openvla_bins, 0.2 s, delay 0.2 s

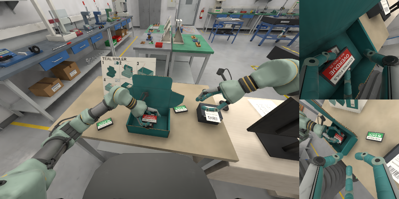R 245 11 472, -62 39 68, 77 47 43, 35, tips 0 -26 147, 22 13 147, -22 13 147. L 13 106 599, 65 53 54, 75 -31 -59, 71, tips 0 49 147, 33 -27 145, -31 -24 145. Base. Head 0 45. Camera 580, 0 -70 -71

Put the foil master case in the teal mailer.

128 128 128 128 128 128 63 128 128 128 128 128 128 128 128 128 128 128 128 128 128 128 105 128 128 128 131 128 129 125 128 130 128 128 128 128 128
